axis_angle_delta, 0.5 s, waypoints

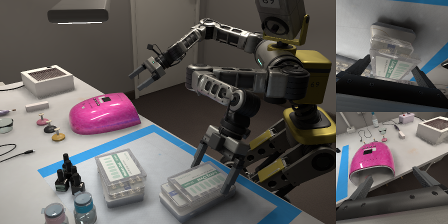R 607 -40 107, 77 35 -53, 46 -88 9, 110. L 315 529 69, 37 29 -88, -61 79 0, 110. Camera 367 1191 576, 8 -89 -44, -100 -8 0

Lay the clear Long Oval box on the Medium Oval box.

right position: 0.0 0.0 0.0; rotation: 0.45 -0.89 -0.07 0.1; gripper: 11.0
left gripper: 10.1
